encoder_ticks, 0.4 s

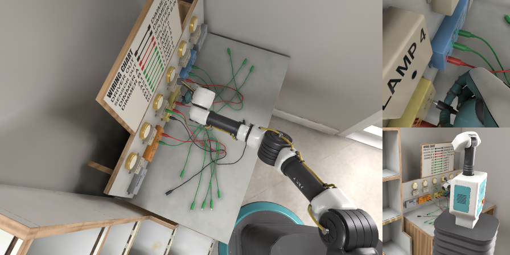R joints 19 48 53 27 -58 105, 434 -711 841, 57 13 -81, -32 -88 -36, 1, tips 17 34 107, 19 55 108, 7 45 63, -10 43 56, -22 42 51. Torso joints 384. Base. Camera 339 -236 1985, 5 -29 -96, -100 1 -6
2266,2593,2655,2353,1391,3239,1,17,34,107,19,55,108,7,45,63,-10,43,56,-22,42,51,384,0,0,2048

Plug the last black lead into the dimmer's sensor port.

2295,2590,2633,2345,1387,3223,0,18,39,104,20,49,105,7,45,63,-11,43,56,-21,42,51,384,0,0,2048
